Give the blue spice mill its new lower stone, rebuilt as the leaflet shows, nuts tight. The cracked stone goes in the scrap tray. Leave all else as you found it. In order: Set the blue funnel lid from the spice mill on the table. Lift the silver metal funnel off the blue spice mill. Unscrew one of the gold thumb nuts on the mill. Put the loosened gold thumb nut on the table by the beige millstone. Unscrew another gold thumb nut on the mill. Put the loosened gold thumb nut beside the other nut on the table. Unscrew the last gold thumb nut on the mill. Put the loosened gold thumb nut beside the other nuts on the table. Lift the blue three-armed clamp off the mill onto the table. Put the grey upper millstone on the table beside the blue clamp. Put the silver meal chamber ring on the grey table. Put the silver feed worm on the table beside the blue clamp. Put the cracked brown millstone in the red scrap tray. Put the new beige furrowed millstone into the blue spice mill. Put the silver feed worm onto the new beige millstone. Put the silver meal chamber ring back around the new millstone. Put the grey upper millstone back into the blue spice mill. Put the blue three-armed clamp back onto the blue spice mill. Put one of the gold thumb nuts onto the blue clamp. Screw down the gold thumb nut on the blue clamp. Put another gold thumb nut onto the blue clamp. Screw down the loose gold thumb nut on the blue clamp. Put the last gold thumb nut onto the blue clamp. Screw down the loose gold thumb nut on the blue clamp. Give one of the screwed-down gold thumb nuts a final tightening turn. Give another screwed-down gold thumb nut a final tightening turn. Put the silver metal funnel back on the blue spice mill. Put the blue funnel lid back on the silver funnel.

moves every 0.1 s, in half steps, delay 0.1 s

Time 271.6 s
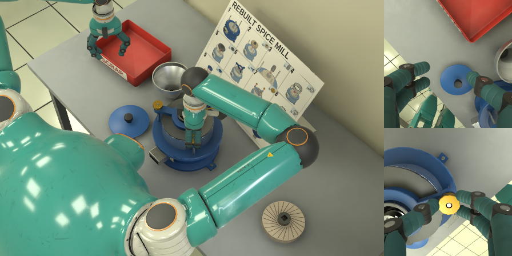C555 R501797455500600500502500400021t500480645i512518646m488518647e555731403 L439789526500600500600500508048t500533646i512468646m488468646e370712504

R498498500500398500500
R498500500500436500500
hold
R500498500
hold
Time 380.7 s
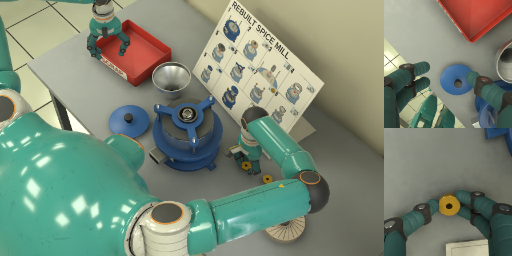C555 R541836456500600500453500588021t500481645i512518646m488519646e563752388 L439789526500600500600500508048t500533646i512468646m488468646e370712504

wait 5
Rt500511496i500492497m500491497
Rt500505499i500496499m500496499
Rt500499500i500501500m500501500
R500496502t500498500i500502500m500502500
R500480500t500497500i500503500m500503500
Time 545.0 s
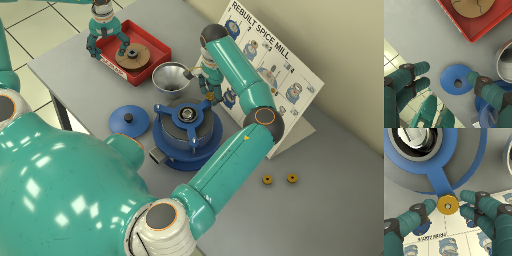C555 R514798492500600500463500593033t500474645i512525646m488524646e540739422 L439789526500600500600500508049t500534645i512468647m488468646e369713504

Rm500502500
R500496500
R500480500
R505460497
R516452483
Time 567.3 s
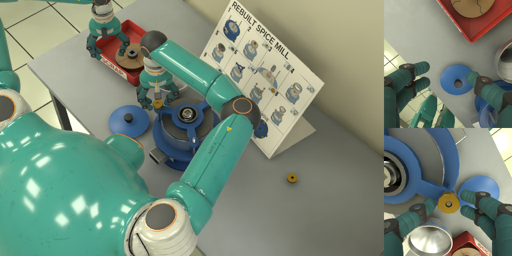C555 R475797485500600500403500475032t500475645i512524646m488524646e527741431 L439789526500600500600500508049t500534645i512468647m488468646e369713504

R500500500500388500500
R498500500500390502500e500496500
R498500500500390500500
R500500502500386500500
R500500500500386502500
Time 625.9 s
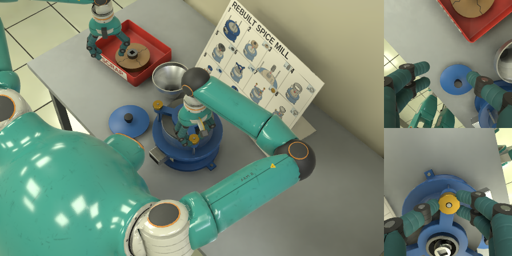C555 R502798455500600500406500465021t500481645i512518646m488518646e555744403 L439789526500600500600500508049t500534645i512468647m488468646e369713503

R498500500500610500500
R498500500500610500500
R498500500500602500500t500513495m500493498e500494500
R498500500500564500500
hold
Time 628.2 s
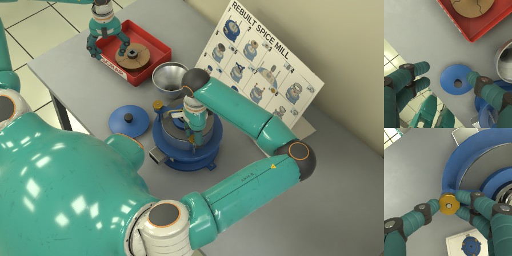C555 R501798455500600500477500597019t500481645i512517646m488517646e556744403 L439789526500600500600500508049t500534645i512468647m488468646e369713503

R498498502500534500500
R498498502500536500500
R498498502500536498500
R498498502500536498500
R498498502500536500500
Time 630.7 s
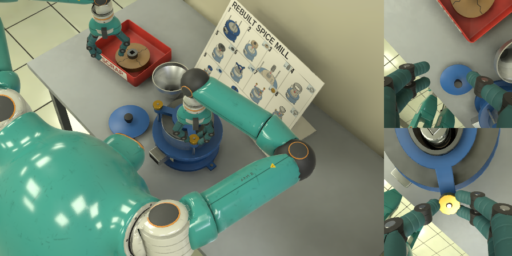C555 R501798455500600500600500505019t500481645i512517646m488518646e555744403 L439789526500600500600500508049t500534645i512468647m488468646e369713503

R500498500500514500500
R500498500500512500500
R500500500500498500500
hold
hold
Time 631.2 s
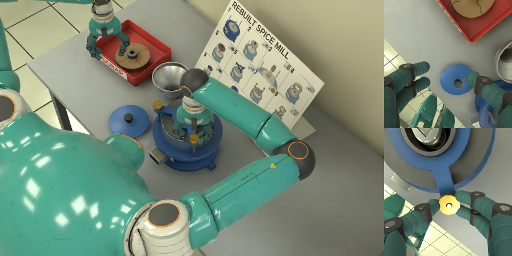C555 R501798455500600500600500500019t500482645i512517646m488518646e555744403 L439789526500600500600500508049t500534645i512468647m488468646e369713503

Rt500532482i500473487
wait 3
Rt500520491i500483493m500486495
Rt500504499i500497499m500497499
Rt500499500i500501500m500501500
Rt500498500i500502500m500502500
Rt500497500i500503500m500503500
Rt500494500i500506500m500506500
Rt500493500i500507500m500507500
Rt500496500m500505500
Rt500498500i500503500
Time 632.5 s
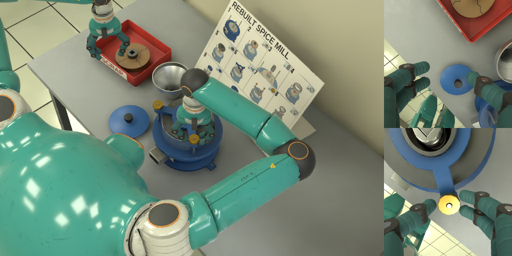C555 R501798455500600500600500500033t500474645i512524646m488524646e555744403 L439789526500600500600500508049t500534645i512468647m488468646e369713504

hold
R500492500
R500472500
R497454506500488500500
R487448516500458500500
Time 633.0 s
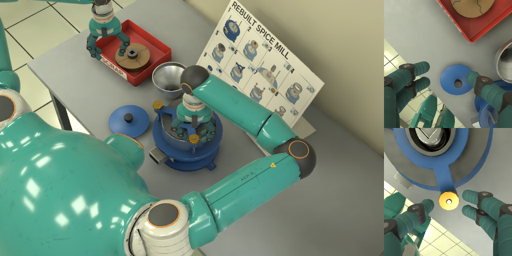C555 R501794455500600500600500501037t500473645i512527646m488527646e555742403 L439789526500600500600500508049t500534645i512468647m488468646e369713503

R477452526500426500500
R471468533500406500500
R468482539500398500500
R468490541500392500500
R468494539500392500500
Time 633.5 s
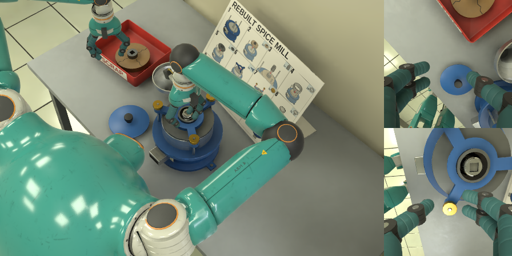C555 R494784463500600500570500572037t500473645i512527646m488527646e549738412 L439790526500600500600500508049t500534645i512468647m488468646e369713504

R468496537502390500500
R468496537502392500500
R468494539502392500500e463494532
R468494539500392500500e463492532
R468496539500392500500e461494531
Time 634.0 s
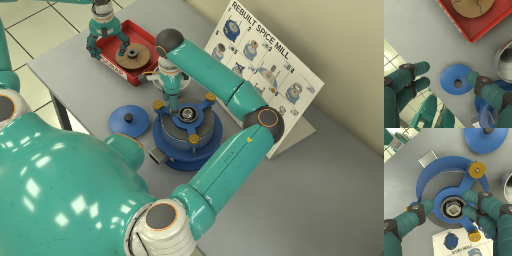C555 R486783473500600500484500599037t500473645i512527646m488527646e539738422 L439789526500600500600500508049t500534645i512468647m488468646e369713503

R468500539500392500500e462498529
R468498537502394500500
R471510533502406502500
R479526522502434500500
R489532512500460500500
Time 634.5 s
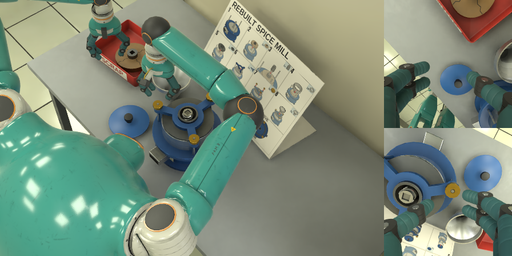C555 R476784484500600500406500535037t500473645i512527646m488527646e528738430 L439789526500600500600500508049t500534645i512468647m488468646e369713504

R497518506
hold
R500500500502500500500
hold
hold
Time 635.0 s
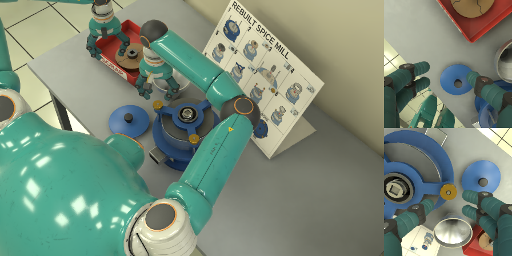C555 R476788485500600500403500523037t500473645i512527646m488527646e527740431 L439789526500600500600500508049t500534645i512468647m488468646e369713504

R498518498
R499536496
R498538498
R498528500
R500524500
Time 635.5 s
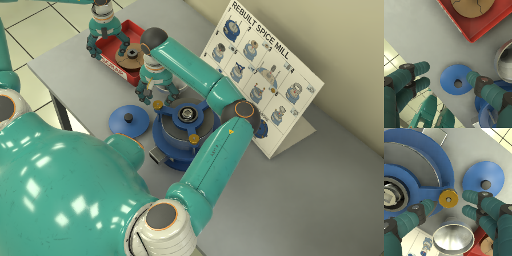C555 R475793484500600500403500524037t500473645i512527646m488527646e527743430 L439790526500600500600500508049t500534645i512468647m488468646e369713504

R500520500
R500512500
hold
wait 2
Rt500505500i500496500m500495500
hold
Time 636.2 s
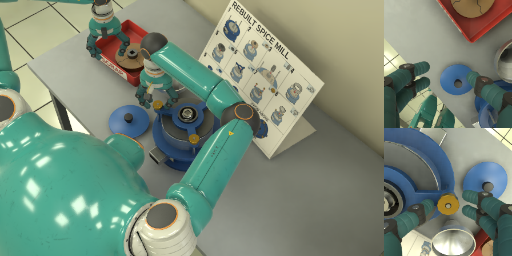C555 R475798484500600500403500524037t500473645i512527646m488527646e527746430 L439789526500600500600500508049t500534645i512468647m488468646e369713504

hold
Rt500505500i500496500m500495500
Rt500505500i500496500m500495500
Rt500499500
Rt500499500i500496501m500499500
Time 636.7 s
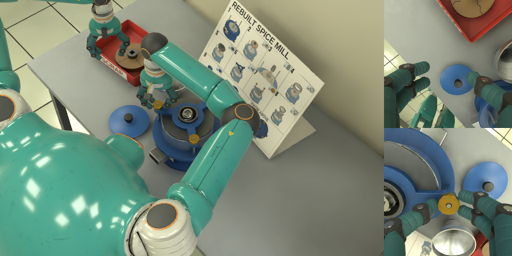C555 R475798484500600500403500524025t500479646i512521646m488520647e528746430 L439789526500600500600500508049t500534645i512468647m488468646e369713504

Ri500496501m500501500
Ri500496500
Rt500501500i500499500m500499500
Rt500511496i500492497m500491497
Rt500518493i500487495m500486495
hold
Rt500519492i500485494m500486495
Rt500522491i500483493m500483494
Rt500525489i500481492m500481493
Rt500527486i500478490m500479491
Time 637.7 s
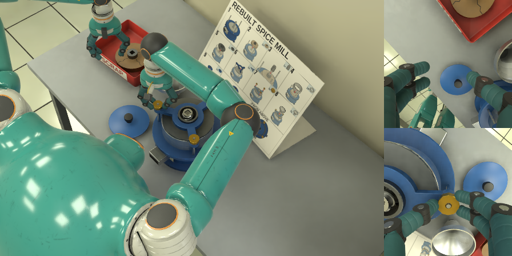C555 R475798484500600500403500523021t500480645i512517646m488518646e528746430 L439789526500600500600500508049t500534645i512468647m488468646e369713504

R500498500500508500500t500531483i500475488m500475489
R500498500500522500500
R500498500498534500500
R500498500498536498500
R500498498500536498500e500492500
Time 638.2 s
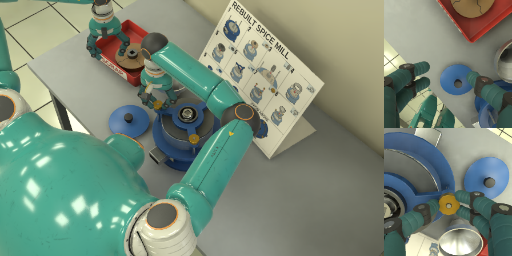C555 R475798484499600500407500537019t500481644i512517646m488517646e527746430 L439789526500600500600500508049t500534645i512468647m488468646e369713504

R500498498500536500500
R500498500500536500500
R500498500500536500500
R500498500500536500500
R500498500500536500500
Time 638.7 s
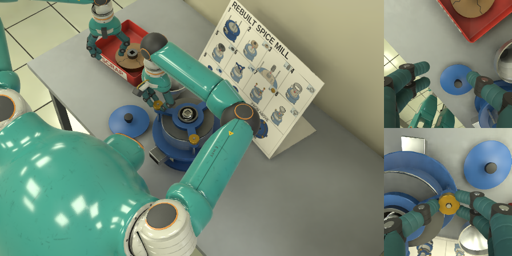C555 R475798484500600500425500566019t500481644i512517646m488517646e527746430 L439789526500600500600500508049t500534645i512468647m488468646e369713503

R500498500500536500500
R500498500498536500500
R500498500498536500500
R500498500500536498500
R500498500500536498500
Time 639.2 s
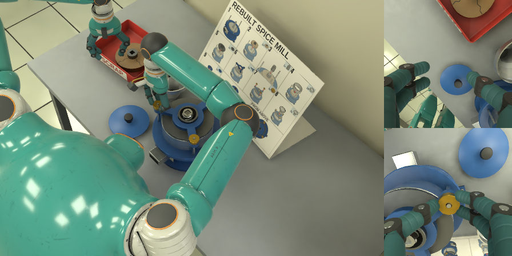C555 R475798484500600500449500586019t500481644i512517646m488517646e527747430 L439789526500600500600500508049t500534645i512468647m488468646e369713503

R500498500500536500500
R500498500500536500500
R500498500500536500500
R500498500500538500500e500492500
R500496500498536500500
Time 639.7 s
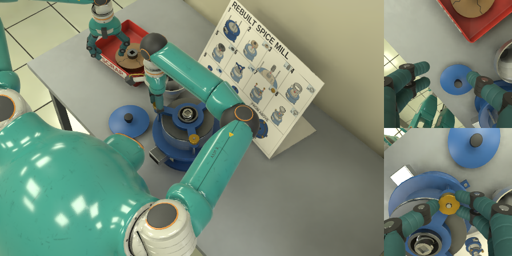C555 R475798484500600500485500599019t500481644i512517646m488517646e527747430 L439789526500600500600500508049t500534645i512468647m488468646e369713503

R500498500498530500500
R502498500500522500500
R502498498500516500500
R502498498500514500500t500530484m500474488
R504498499500512500500
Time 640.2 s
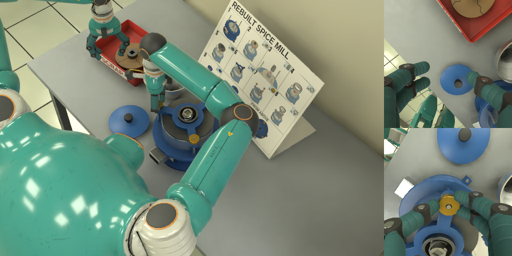C555 R475798484500600500509500600019t500481644i512515646m488518646e527747430 L439789526500600500600500508049t500534645i512468647m488468646e369713503

R504498499500512500500
R504498499498512500500
R504498499498512500500
R504498499500512500500
R504498499500512500500
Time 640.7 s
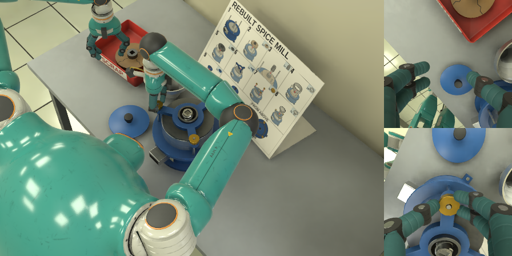C555 R475798484500600500519500598019t500481644i512515646m488518646e527747430 L439789526500600500600500508049t500534645i512468647m488468646e369713503

R504498499500514500500
R504498499498514498500
R504498499498512500500
R504498499500512500500
R504498499500514500500
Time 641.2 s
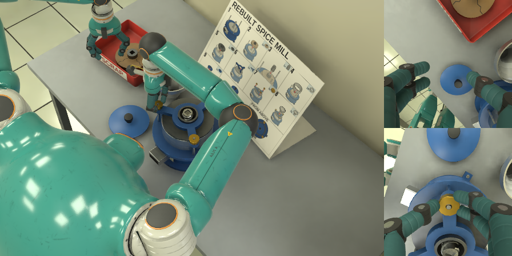C555 R475798484500600500531500595019t500481644i512515646m488518646e527747430 L439789526500600500600500508049t500534645i512468647m488468646e369713503

R504498499500514500500
R505498497500512500500
R505498497500512500500
R504498499498514500500i500477489m500473487
R505498497498514500500
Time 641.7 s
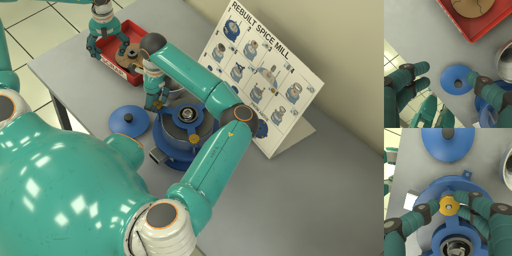C555 R475798484500600501542500591018t500481644i512515646m488518646e527748430 L439790526500600500600500508049t500534645i512468647m488468646e369713503

R505498497500512498500
R500500500500498500500
hold
hold
hold
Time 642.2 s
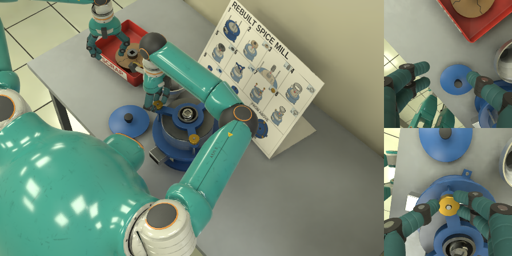C555 R475798484500600500546500589018t500481644i512515646m488518646e527748430 L439789526500600500600500508049t500534645i512468647m488468646e369713503

hold
Rt500520492i500485494m500481493
Rt500505499i500496499m500495499
Rt500499500i500501500m500501500
Rt500498500i500502500m500502500
Rt500497499i500503499m500503499
Rt500495500i500507500m500505500
Rt500493500i500510500m500506500
Rt500496501i500510501
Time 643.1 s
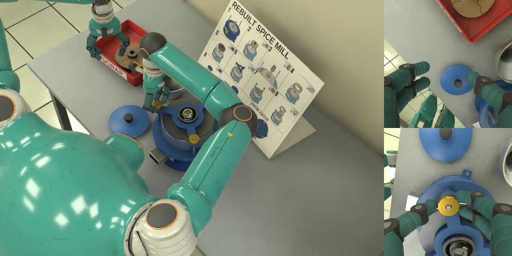C555 R475798484500600500546500589025t500477645i512518646m488521646e527748430 L439790526500600500600500508049t500534645i512468647m488468646e369713504

Ri500505500
Rm500501500
R500494500
R500474500
R506456501500494500500
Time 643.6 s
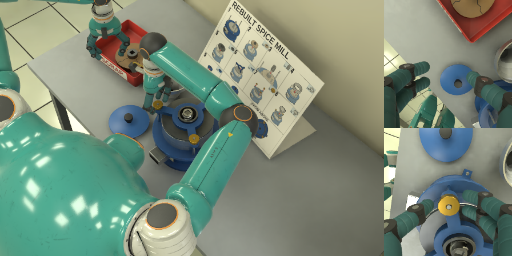C555 R475797484500600500546500589037t500472645i512527646m488527647e527748430 L439789526500600500600500508049t500534645i512468647m488468646e369713503

R524446505500476500500
R547446509500454500500
R573462514500428500500
R590480517500410500500
R594488518500404500500
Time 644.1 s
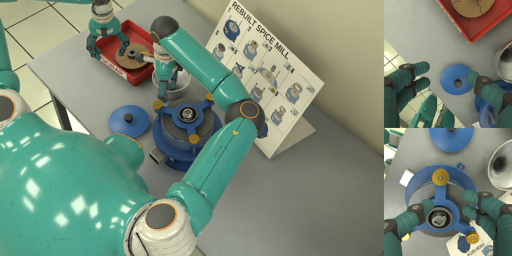C555 R485785486500600500512500599037t500472645i512527646m488527647e531741428 L439789526500600500600500508049t500534645i512468647m488468646e369713503

R594490518500404500500
R594496518500404498500e524486482
R586504517500410498500
R557520511500440500500
R527532505502470500500
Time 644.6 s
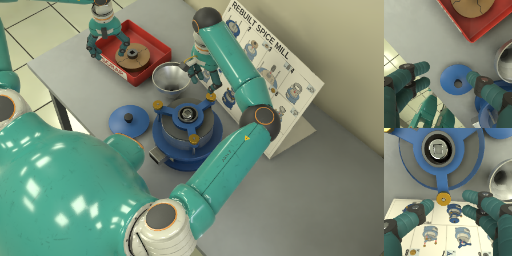C555 R508783491500600500436500577037t500472645i512527646m488527647e538738423 L439789526500600500600500508049t500534645i512468647m488468646e369713504

R510522502
R502506502500496498500
hold
R498500500
R498504500
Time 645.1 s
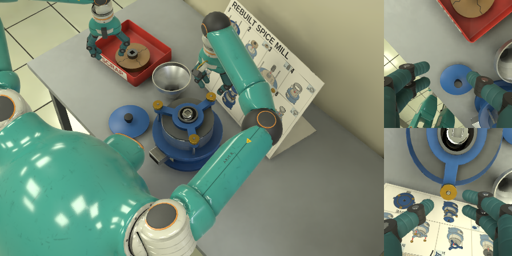C555 R514787492500600500421500561037t500472645i512527646m488527647e539741422 L439789526500600500600500508049t500534645i512468647m488468646e369713503

R498520498
R498536498
R498536498
R500528500
R500524500
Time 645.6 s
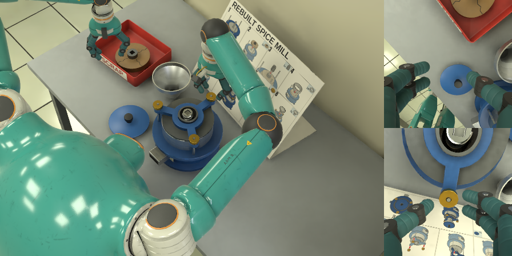C555 R514793492500600500421500561037t500472645i512527646m488527647e539744422 L439790526500600500600500508049t500534645i512468647m488468646e369713504

R500520500
hold
hold
Rt500501500m500499500
Rt500505500i500496500m500495500
hold
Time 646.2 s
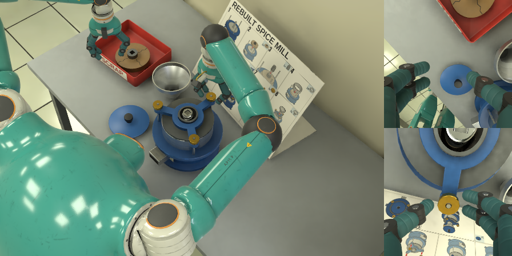C555 R514797492500600500421500561037t500473645i512527646m488527647e539746422 L439789526500600500600500508049t500534645i512468647m488468646e369713503

Rt500505500m500495500
Rt500505500i500496500m500495500
Rt500505500i500496500m500495500
Rt500499500m500495500
Rt500499500i500496501m500500499
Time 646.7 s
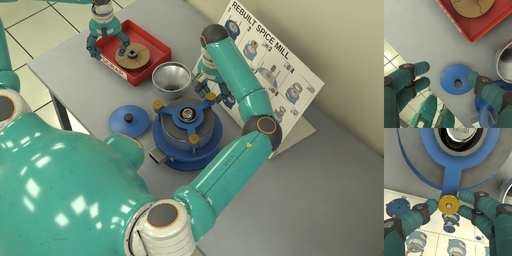C555 R514797492500600500421500561025t500479646i512521646m488520647e539746422 L439789526500600500600500508049t500534645i512468647m488468646e369713504

Ri500496501
R500502500500502500500i500496501m500501500
Ri500498500
Rt500514495i500490496m500491497
R500500500t500521491i500485493m500484494
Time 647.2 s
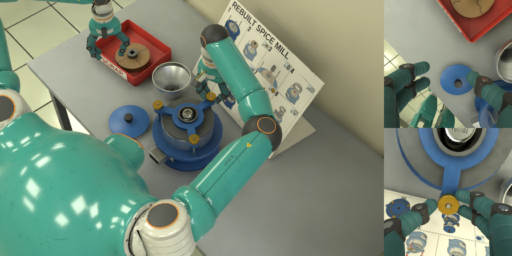C555 R514797492500600500421500562025t500477646i512518647m488521647e539746422 L439789526500600500600500508049t500534645i512468647m488468646e369713503

Rt500517494i500488495m500488496
Rt500519493i500486495m500487496
Rt500522491i500484494m500484495
Rt500523490i500482493m500483494
hold
R500500502500510500500m500483493
R500498502500524500500
R500498502500532500500t500524489i500481492m500481493
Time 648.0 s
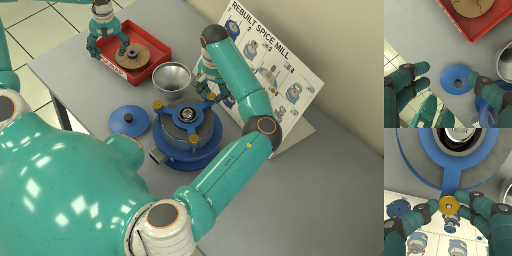C555 R514798492500600500422500563020t500480645i512516646m488518646e539747422 L439789526500600500600500508049t500534645i512468647m488468646e369713503

R500498502500536500500t500527486i500479490m500479491
R500498502500538500500t500530484i500478489m500476490
R502498502500538500500t500532483i500477489m500475489
R502498502500536500500t500531483e500494498
R502498502500536500500
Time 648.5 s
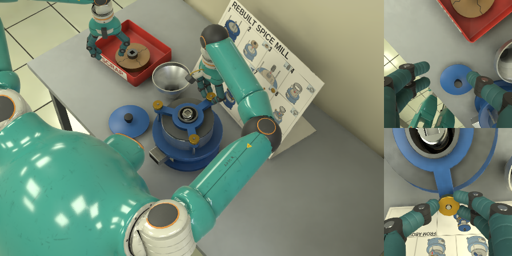C555 R513798492500600500448500585019t500481645i512515646m488518646e539747422 L439789526500600500600500508049t500534645i512468647m488468646e369713503

R502498502500538500500
R502498502500538500500
R502498502500538500500
R502498500500538500500
R502498500500538498500
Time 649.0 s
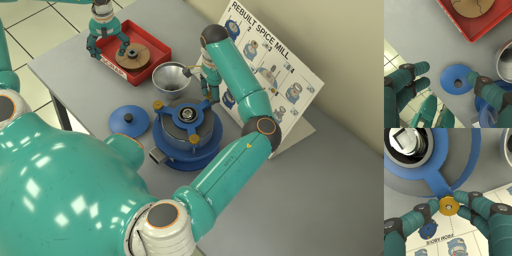C555 R513798492499600500480500598019t500481645i512515646m488518646e539747422 L439789526500600500600500508049t500534645i512468647m488468646e369713503

R502498500500538498500
R502498500500536500500
R502498500500536500500
R502498500500538500500
R502498500500538500500
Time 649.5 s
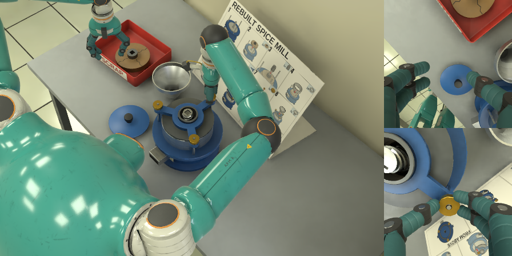C555 R513798492500600500510500599018t500481644i512515646m488519646e539748422 L439789526500600500600500508049t500534645i512468647m488468646e369713503

R502498500500530500500
R502498498498522500500e500492500
R502498498498516500500
R504498499500512500500
R504498499500512500500
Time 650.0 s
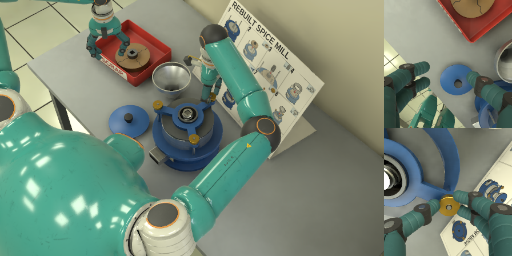C555 R513798492500600500538500593018t500481644i512514646m488519646e539748422 L439789526500600500600500508049t500534645i512468647m488468646e369713503

R504498499500514500500
R502498498500514500500
R502498498500514500500
R504498499498514500500t500530484m500474488
R504498499498512500500
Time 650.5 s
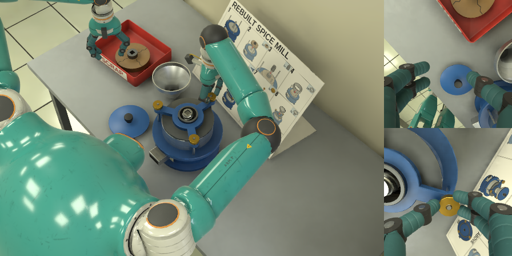C555 R513798492500600501548500588018t500481644i512514646m488519646e539748422 L439789526500600500600500508049t500534645i512468647m488468646e369713503

R502498498500512500500
R502498498500514500500
R504498499500514500500
R505498497500514500500
R500500500500498500500
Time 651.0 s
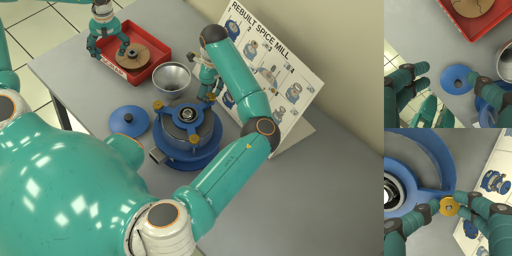C555 R513798492500600500557500582018t500481644i512514646m488519646e539748422 L439789526500600500600500508049t500534645i512468647m488468646e369713503

hold
hold
hold
hold
Rt500520491i500486494m500482493 Lt500506500i500494500m500494500
Rt500505499i500496499m500495499 Lt500514500i500485500m500485500
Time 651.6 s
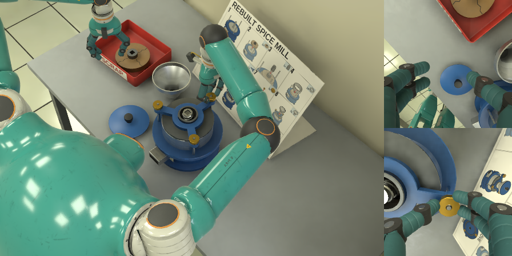C555 R513798492500600500557500582018t500481644i512514646m488519646e539748422 L439789526500600500600500508049t500534645i512468647m488468646e369713503

Rt500499500i500501500m500501500 Lt500522500i500478500m500478500
Rt500498500i500502500m500502500 Lt500523500i500474500m500473500
Rt500497500i500503500m500503500 Lt500528499i500477500m500477500
Rt500495500i500507500m500505500 Lt500525497i500476497m500476497
Rt500493500i500511500m500506500 Lt500519496i500481496m500481496
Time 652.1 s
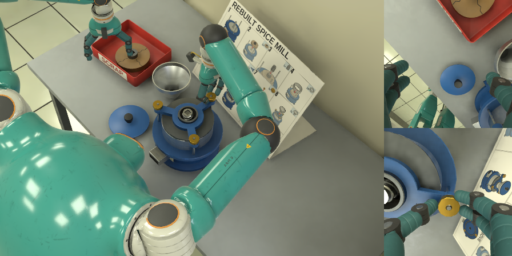C555 R513798492500600500557500582024t500478645i512517646m488522646e539748422 L439790526500600500600500508104t500561646i512440647m488440647e369713503

Rt500496500i500510500m500504500 Lt500510497m500487497
Ri500506500 Lt500504499
Ri500502500 Lt500503499
Lt500501500
Ri500499500 Li500499500
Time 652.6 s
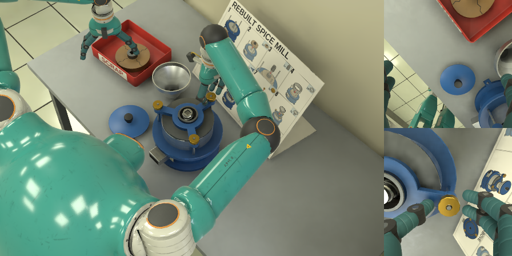C555 R513798492500600500557500582037t500473645i512527646m488527647e539748422 L439789526500600500600500508126t500580642i512421644m488421643e369713503

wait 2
R500494500 L506502499
R500474500 L529506499
R505456495 L553512502
R516446479 L573518502
R530450459 L586522500
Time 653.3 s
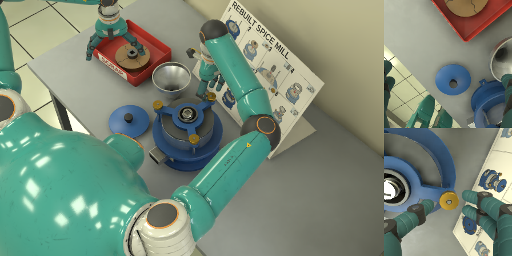C555 R513794492500600501557500582037t500473645i512526646m488527647e539746422 L443790526500600500600500508126t500581642i512420644m488421644e375713505

R545464437e553478447 L592522499
R556484423e563476429 L591522501
R559494418e562484422 L589522501
R559498418e554494419 L587524501
R559498418 L583530502
